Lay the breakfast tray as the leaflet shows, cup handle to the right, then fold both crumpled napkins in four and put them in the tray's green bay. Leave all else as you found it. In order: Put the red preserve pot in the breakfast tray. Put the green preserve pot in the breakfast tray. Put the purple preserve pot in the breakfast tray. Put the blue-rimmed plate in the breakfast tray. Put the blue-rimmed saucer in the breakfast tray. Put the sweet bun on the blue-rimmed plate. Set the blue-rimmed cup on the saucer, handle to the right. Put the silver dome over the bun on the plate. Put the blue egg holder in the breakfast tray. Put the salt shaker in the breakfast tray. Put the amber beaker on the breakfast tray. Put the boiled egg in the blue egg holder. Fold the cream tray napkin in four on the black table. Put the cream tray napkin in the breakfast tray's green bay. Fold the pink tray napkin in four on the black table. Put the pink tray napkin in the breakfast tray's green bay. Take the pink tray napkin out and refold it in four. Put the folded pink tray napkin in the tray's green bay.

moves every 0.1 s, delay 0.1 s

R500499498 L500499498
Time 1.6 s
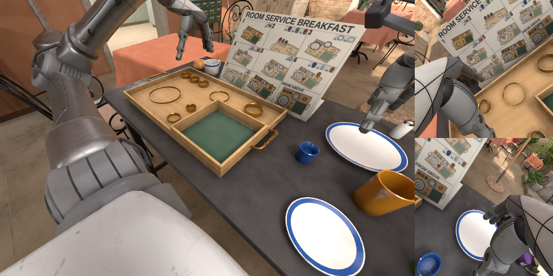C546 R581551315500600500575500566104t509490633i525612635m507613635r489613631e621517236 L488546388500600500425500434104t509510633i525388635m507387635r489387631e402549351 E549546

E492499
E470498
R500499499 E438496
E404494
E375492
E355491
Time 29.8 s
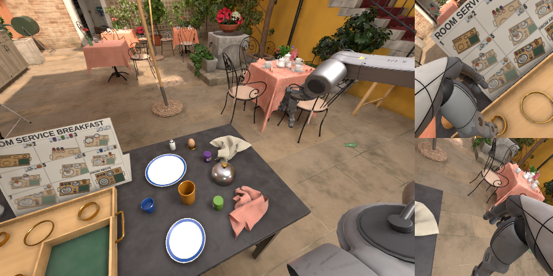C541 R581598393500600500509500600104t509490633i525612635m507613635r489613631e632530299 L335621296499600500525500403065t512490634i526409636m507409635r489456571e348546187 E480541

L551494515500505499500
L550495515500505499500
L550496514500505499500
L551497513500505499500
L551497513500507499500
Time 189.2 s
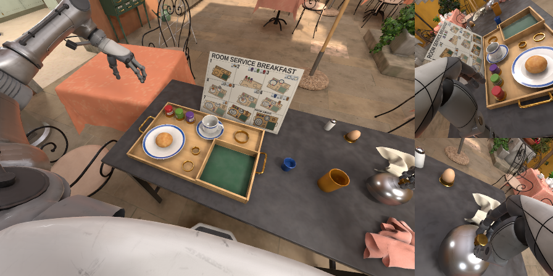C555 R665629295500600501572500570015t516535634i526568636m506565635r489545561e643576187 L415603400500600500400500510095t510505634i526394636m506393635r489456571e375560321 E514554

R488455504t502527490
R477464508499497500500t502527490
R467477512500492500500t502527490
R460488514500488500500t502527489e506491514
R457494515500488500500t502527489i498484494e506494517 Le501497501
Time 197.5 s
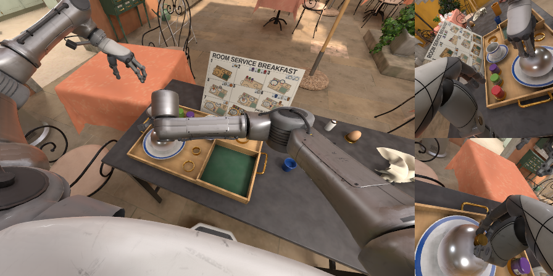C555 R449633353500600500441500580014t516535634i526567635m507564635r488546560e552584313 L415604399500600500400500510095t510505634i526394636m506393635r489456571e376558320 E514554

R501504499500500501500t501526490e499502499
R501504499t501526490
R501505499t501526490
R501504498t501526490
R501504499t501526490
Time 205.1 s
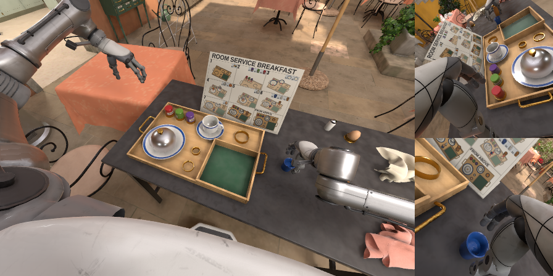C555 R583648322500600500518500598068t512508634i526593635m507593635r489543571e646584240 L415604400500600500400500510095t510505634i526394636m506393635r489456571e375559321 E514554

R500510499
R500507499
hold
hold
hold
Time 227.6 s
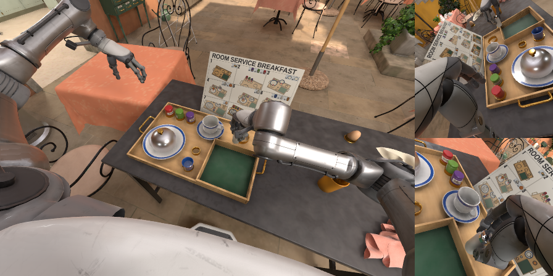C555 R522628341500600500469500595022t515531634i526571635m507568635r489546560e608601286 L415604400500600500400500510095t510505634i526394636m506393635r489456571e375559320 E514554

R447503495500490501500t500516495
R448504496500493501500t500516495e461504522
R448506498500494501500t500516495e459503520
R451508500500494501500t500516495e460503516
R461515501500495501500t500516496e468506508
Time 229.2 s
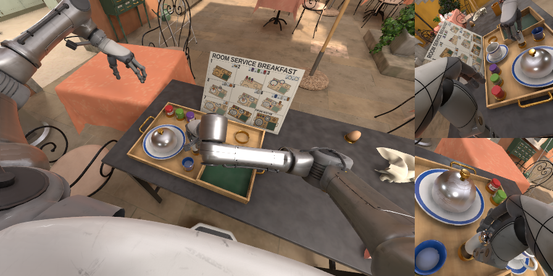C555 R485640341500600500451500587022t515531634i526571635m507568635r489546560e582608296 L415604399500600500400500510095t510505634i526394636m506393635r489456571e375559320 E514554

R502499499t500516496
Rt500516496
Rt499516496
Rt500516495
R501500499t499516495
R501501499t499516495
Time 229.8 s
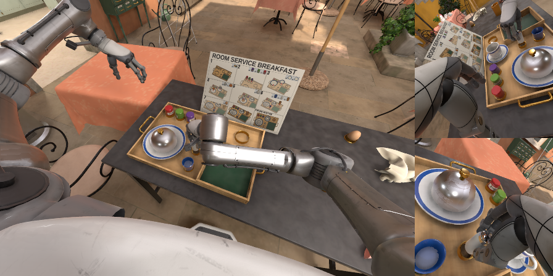C555 R486640341500600500451500587022t515531634i526571635m507568635r489546560e583608295 L415604399500600500400500510095t510505634i526394636m506393635r489456571e375559320 E514554

R501503499t499516496
R501504499t499516496
R500505498t499516496m500493498
R500505498t499516495
R500505499t499516495
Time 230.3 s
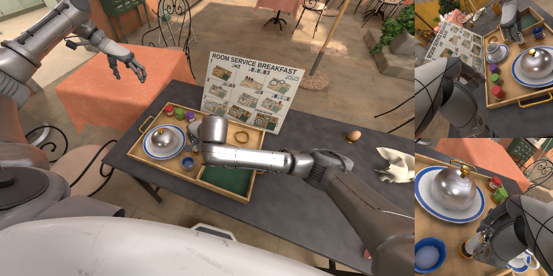C555 R486643341500600500451500587022t515531634i526571635m507569636r489546560e583609294 L415604399500600500400500510095t510505634i526394636m506393635r489456571e375559320 E514554

R501504499t499516495m499492497
R501504499t499516495
R501505499t499515496
R501505498t499515496m500492497
R501505498t499515495
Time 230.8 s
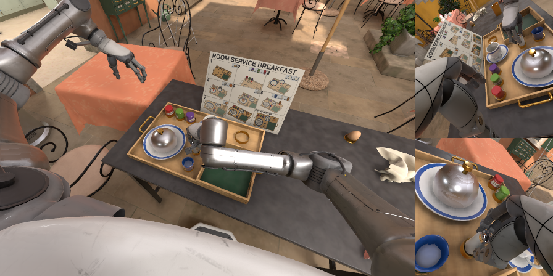C555 R486646341500600500451500587022t515531634i526571635m506569636r489546560e583610293 L415604399500600500400500510095t510505634i526394636m506393635r489456571e375559320 E514554

R501505499t499516495
R501505499t499516495
R500504499t499516496
R500503498t499516496
R501503498500500499500t499516495
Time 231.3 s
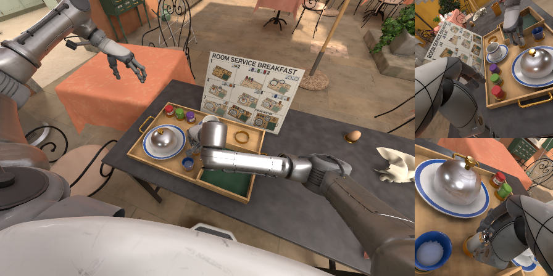C555 R486649341500600500451500587022t515531634i526570635m507568635r489546560e583611292 L415604400500600500400500510095t510505634i526394636m506393635r489456571e375559320 E514554

R501499499500500500500t499516495
Rt499516496
Rt499516496
Rt499516496
Rt499516495
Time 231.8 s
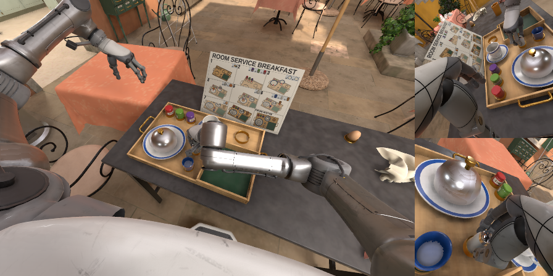C555 R486649341500600500451500587022t515531634i526570635m507568635r489546560e583611292 L415604400500600500400500510095t510505634i526394636m506393635r489456571e375559320 E514554

Rt499516495
Rt499513496i499494498m500494498
R501499499500500499500t500505499i500498499m500498499
Rt500499500i500501500m500501500
hold
Rt500499500i500501500m500501500
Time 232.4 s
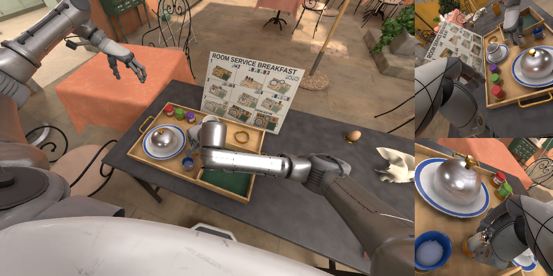C555 R486649341501600500451501587025t515529634i526572635m507570636r489546560e582611293 L415604400500600500400500510095t510505634i526394636m506393635r489456571e375559320 E514554

Ri500501500m500501500
Rt500498500i500503500m500503500
Rt499494500i500506500m500508500r500499503
Rt499491500i500509501m500511500r500498506
Rr500497507
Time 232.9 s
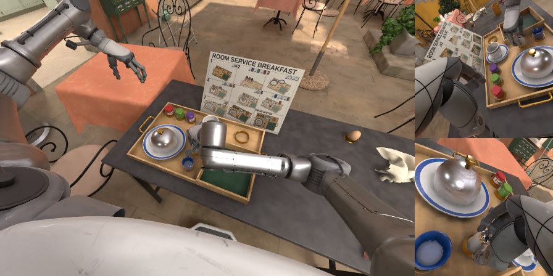C555 R486649341501600500451501587037t514524634i526578635m507577636r489545563e582611293 L415604400500600500400500510095t510505634i526394636m506393635r489456571e375559320 E514554

Ri500504500r500498507
Rr500499505
Rr500500504
hold
hold
hold
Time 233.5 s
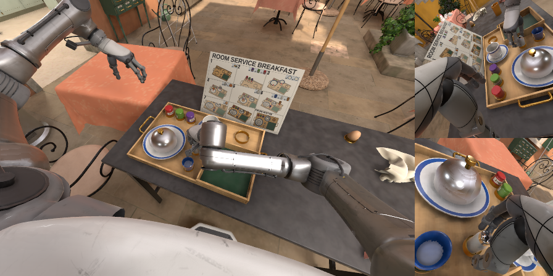C555 R486649341500600500451501587046t513519634i526582635m507582636r489543571e582611293 L415604400500600500400500510095t510505634i526394636m506393635r489456571e375559320 E514554

R501493498t500497500i500503500m500503500
R501486498t499494500i500506500m500507500
R501475499t499491500i500509500m500510500
R503467499t498489500i500511500m500511500
R510460498500500501500t498489500i500511500m500511500
R520460497t498489500i500511500m500511500e517481508
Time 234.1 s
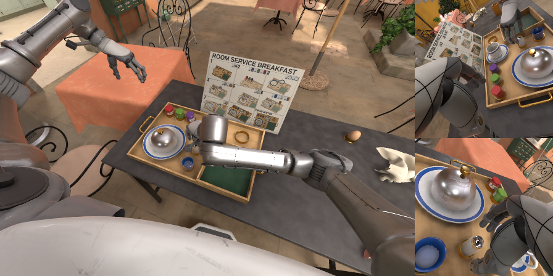C555 R487635341500600500451500587071t511507634i526595635m507595636r489543571e584606296 L415604399500600500400500510095t510505634i526394636m506393635r489456571e376559320 E514554

R534471496500501500500t498490499i500510500m500510499e529485500
R545484495500502500500e538491490
R552494494500503500500m500503500e543495481
R552497494500503500500t500499500
R552497494
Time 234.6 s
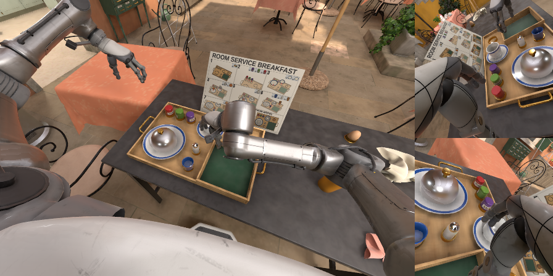C555 R506627339499600501454499589091t510498633i526604635m507605635r489543571e603602290 L415604399500600500400500510095t510505634i526394636m506393635r489456571e375558320 E514554

R552497493499502499500
R552497493499503499500
R552497493500503500500
R552498492500503500500
R552498490e538482465
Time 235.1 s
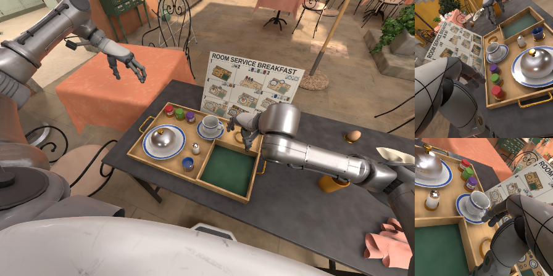C555 R535626335499600501458499591091t510498634i526605635m507605636r489543571e624597273 L415604400500600500400500510095t510505634i526394636m506393635r489456571e375559320 E514554

R551498489500503499500e537479464
R551497488500503500500e534479461
R550498486e531478458
R550498485500502500500
R550499483
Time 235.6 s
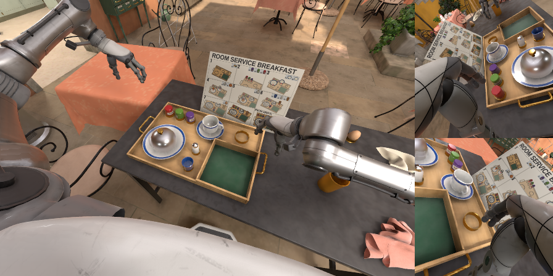C555 R561625329499600501462499592091t510498634i526605635m507605636r489543571e641586252 L415604400500600500400500510095t510505634i526394636m506393635r489456571e375559321 E514554

R549500481
R548499480499501500500
R548499479499502500500
R547500477
R547500476500502500500
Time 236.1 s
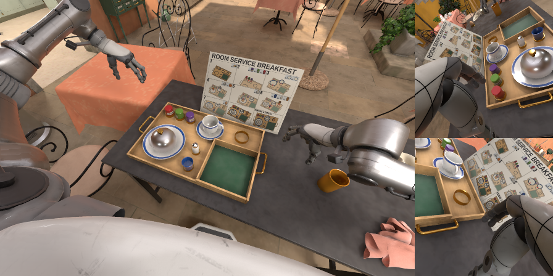C555 R583625321499600500464500593091t510498634i526605635m507605636r489543571e651568227 L415604400500600500400500510095t510505634i526394636m506393635r489456571e375559321 E514554

R546500475
R547500475
R546501475500501499500
R544503476500502499500
R536509479
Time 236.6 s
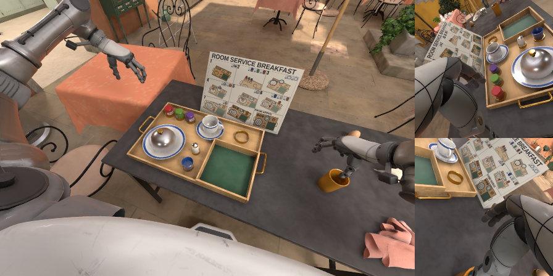C555 R609626307500600501466499594091t510498634i526605635m507605636r489543571e651544208 L415604400500600500400500510095t510505634i526394636m506393635r489456571e375559321 E514554

R527516483
R516518489
R508515494
R502509497
R500503498
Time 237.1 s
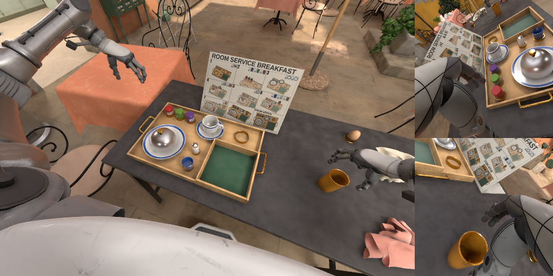C555 R617633303500600500466500594091t510498634i526605635m507605636r489543571e651541205 L415604400500600500400500510095t510505634i526394636m506393635r489456571e375559321 E514554

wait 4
R499499499
hold
hold
R499500499
hold
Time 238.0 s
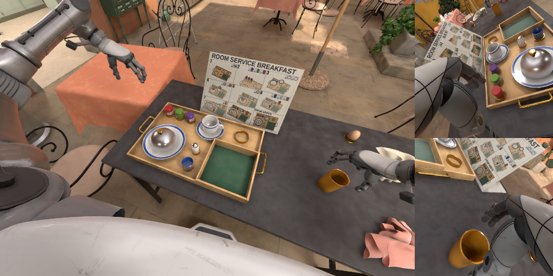C555 R617633303500600500466500594091t510498634i526605635m507605636r489543571e651542205 L415604400500600500400500510095t510505634i526394636m506393635r489456571e375559321 E514554

hold
R500502498t501504500i500496500m500497500
R500505498t500504501i500498501m500499500
R500510499t500509501i499496501m500496500r500500498
R500514499t500501500i500499500m500498500r500501500
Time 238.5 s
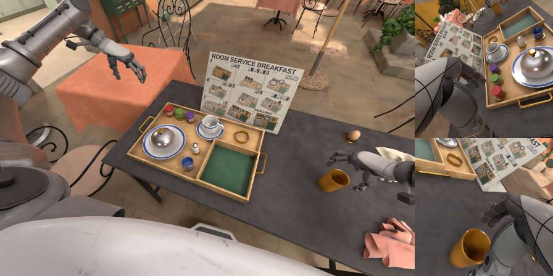C555 R617636303500600500466500594082t511504635i525601636m507602636r489543570e651544205 L415604400500600500400500510095t510505634i526394636m506393635r489456571e375559321 E514554

R500516499t500503500r500501500
R500515498500501500500t500508500i500497500m500496500r500500498
R500512499t500498500i500500499m500499500r500500501
R500508499
Ri500502500m500502500r500500502
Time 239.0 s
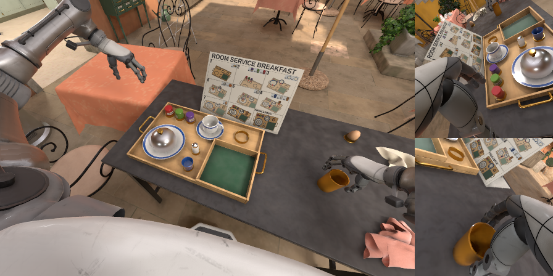C555 R617643303500600500467500594081t511503634i526600635m507600636r489544571e651552205 L415604400500600500400500510095t510505634i526394636m506393635r489456571e375559321 E514554

Ri500501500
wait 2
Rt500502500i500497500m500497500
Rt501503500i500494500m500495500
Ri500494500
Rt500503500i500494500m500495500
Rt501503500i500494500m500495500
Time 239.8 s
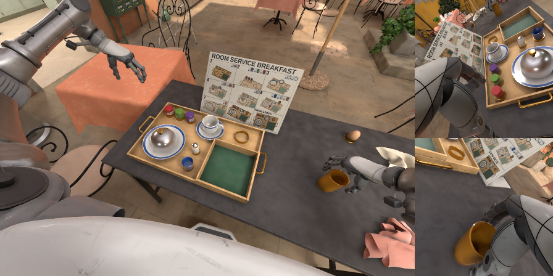C555 R617643302500600500467500594074t511505634i526594635m507596636r489544572e651552205 L415604400500600500400500510095t510505634i526394636m506393635r489456571e375559321 E514554

Ri500494500m500495500
Rt501503500i500495500m500495500
Rt501503500i500495500m500495500
Rt501504500i500495500m500495500
Rt501504500i500500501m500495500
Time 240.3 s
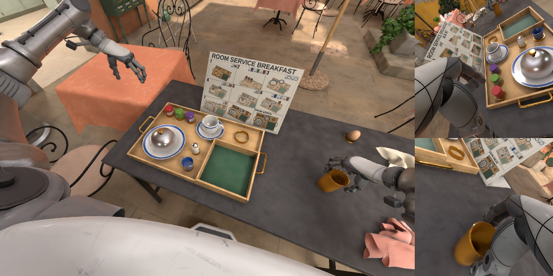C555 R617643302500600500467500594062t512509634i526587635m507588636r489544572e651552205 L415604400500600500400500510095t510505634i526394636m506393635r489456571e375559321 E514554

Rt501504500i500502500m500495500
Rt500500499i500499500m500499500
Rt500509499i500494499m500495498r500500499
Rt501519498i499489499m500491497r500500497
Rt502527496i499487498m500487496
Rt501526496r500500497
Rt502528496i499486498m499486497r500500497
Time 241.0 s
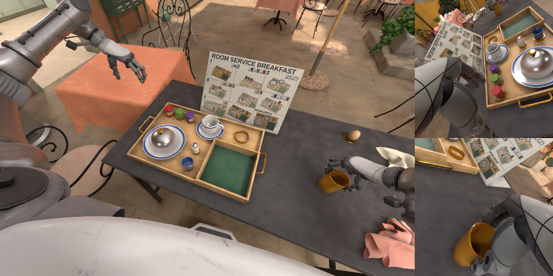C555 R617643302500600500467500594055t512513634i526585635m507585635r489544568e651552205 L415604400500600500400500510095t510505634i526394636m506393635r489456571e375559321 E514554

Rt502527496r500500497
Rt502527496r500500497
Rt502527496r500501497
Rt502528496r500501497
R499497499t502528496r500501497
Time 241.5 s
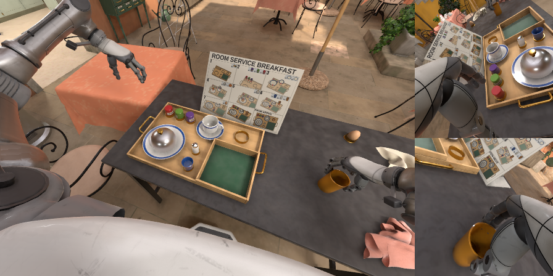C555 R617643302500600500467500594055t512513634i526584635m506584635r489545564e651552205 L415604400500600500400500510095t510505634i526394636m506393635r489456571e375559321 E514554

R499491499t501528496r500501497
R499482500t501527496
R499473501t501527496i498486498r500501498
R494468506t501527496
R486466513t501528496
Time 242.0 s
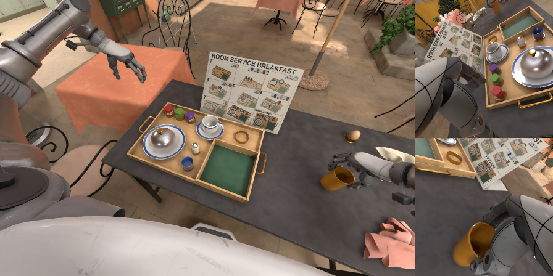C555 R616633304500600500467500594055t512512634i526584635m506584635r489546560e651544205 L415604400500600500400500510095t510505634i526394636m506393635r489456571e375559321 E514554

R476473520t501528496
R469485525500501500500t501528495m500487497e504529525
R465494527t501528495
R464497529500501500500t501528495
R464497528t501527495
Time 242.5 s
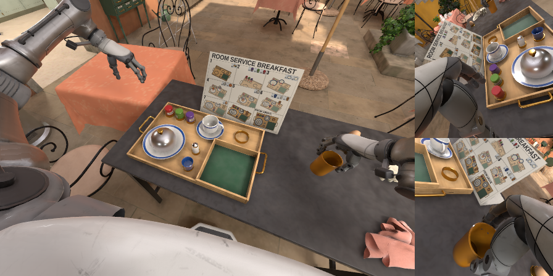C555 R601626317500600499468501595055t512513634i526584635m506584635r489546560e652557218 L415604400500600500400500510095t510505634i526394636m506393635r489456571e375559321 E514554

R464497528501501500500t501527496
R463498528501501500500t501527496
R463498528501502500500t501527496
R463498527t500527495
R463498526500501500500t500527495
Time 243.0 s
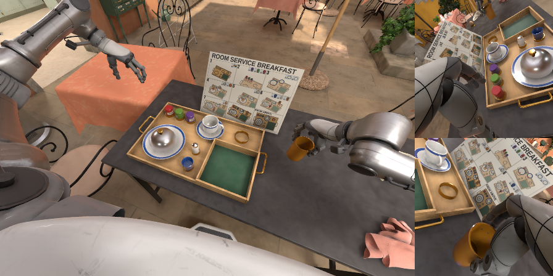C555 R582626331500600500471500596055t512513634i526584635m506584635r489546560e648577239 L415604400500600500400500510095t510505634i526394636m506393635r489456571e375559321 E514554

R463498526500501500500t500527495
R462498526501501500500t500527496
R462498525501501500500t500527496
R462498524501501500500t500527496
R462498524501501500500t500527495
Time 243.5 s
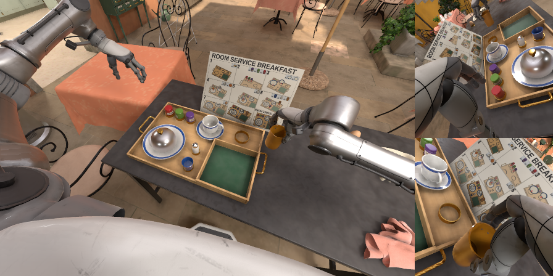C555 R563626345500600499473500596055t512513634i526584635m506584635r489546560e636588262 L415604400500600500400500510095t510505634i526394636m506393635r489456571e375559320 E514554

R461499523501501500500t500527495e470510541
R461499523t500527495
R461499522501501500500t500527495
R466504519t500527496
R475512513500501500500t500527496
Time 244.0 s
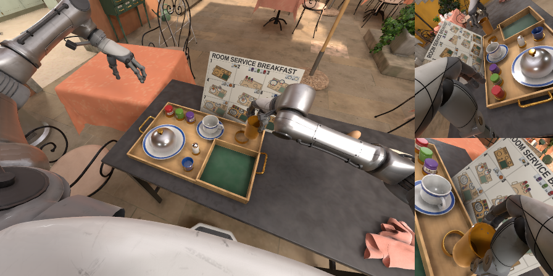C555 R542627358500600500474500597055t512513634i526584635m506584635r489546560e621593281 L415604399500600500400500510095t510505634i526394636m506393635r489456571e375558320 E514554

R486517507t499527496
R495516502t499527495
R499511499501500501500t499528495
Rt499528495
Rt499528495
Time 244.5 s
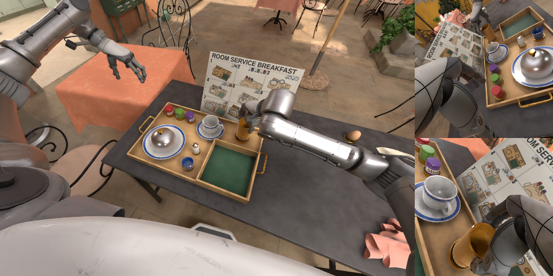C555 R539633360500600500475500597055t512513634i526584635m506584635r489546560e616598282 L415604399500600500400500510095t510505634i526394636m506393635r489456571e375558320 E514554

R501499499t499527495
Rt499527495
Rt499527495
R501500499t499527495
R501501499t499527495m501487497
R501503500t499527495
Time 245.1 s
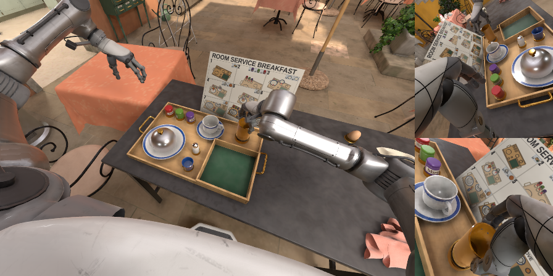C555 R539634360500600500475500597055t512513634i526584635m506584635r489546560e616598282 L415604399500600500400500510095t510505634i526394636m506393635r489456571e375558320 E514554

R501504500t499527495
R501504500t499527496
R502503499t499527496
R501503499501501500500t499527496
R501504499t499527495m499487497
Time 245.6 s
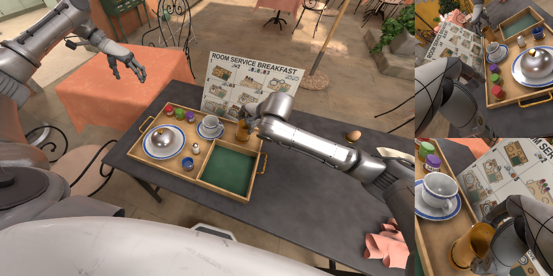C555 R539636360500600500475500597055t512512634i526584635m508584635r489546560e616599281 L415604399500600500400500510095t510505634i526394636m506393635r489456571e375558320 E514554

R500504499t499528495
R501503499t499528495
R501503499t499528495
R501504498t499528495
R500504498t499527495
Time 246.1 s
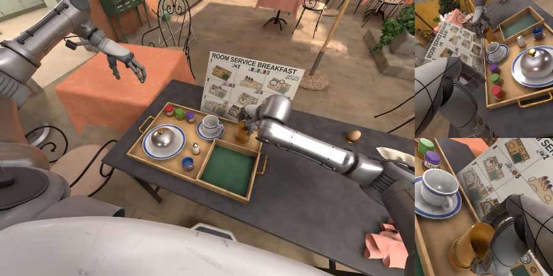C555 R539639361500600500476500597055t512512634i526584635m507584635r489546560e615601280 L415604399500600500400500510095t510505634i526394636m506393635r489456571e375558320 E514554

R500504498t499527495
R500503499t498527495
Rt498527496
R501498499t498527496
Rt498527496
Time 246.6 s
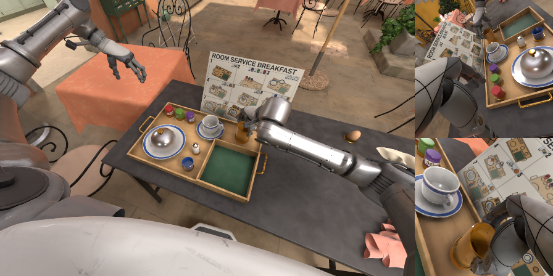C555 R539640361500600501476499597055t512512634i526584635m507584635r489546560e615601280 L415604400500600500400500510095t510505634i526394636m506393635r489456571e375559321 E514554

Rt498528496
Rt498528495
R500499498t498528495
Rt498528495
Rt499516498i499492499m500493498
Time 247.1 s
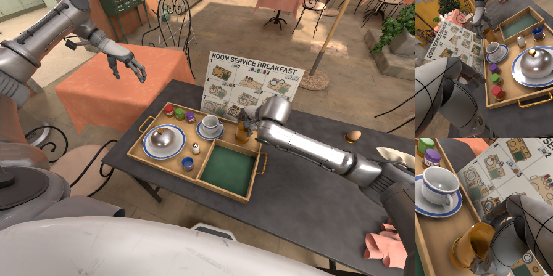C555 R539640361500600500476500597055t512512634i526584635m507584635r489546560e615601280 L415604400500600500400500510095t510505634i526394636m506393635r489456571e375559320 E514554

Rt500501500i500499500m500499500
Rt500499500i500501500m500501500
hold
Rt500499500i500501500m500501500
Ri500501500m500501500
Rt499496500i500505500m500504500
Rt499494500i500509500m500510500r500498505
Rt499492500i500511500m500512500r500497507
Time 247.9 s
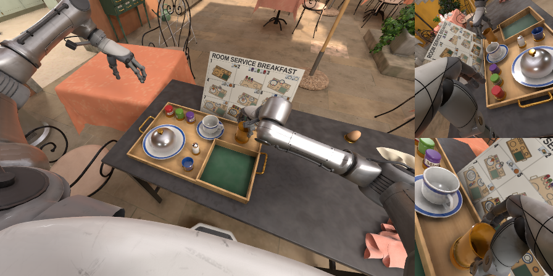C555 R539640360500600500476500597067t511507634i526590636m507590636r489546561e615601280 L415604399500600500400500510095t510505634i526394636m506393635r489456571e375558320 E514554

Rt499493500i500510500m500511500r500497507
Rt499496500r500499506
Rt500499500r500500505
hold
hold
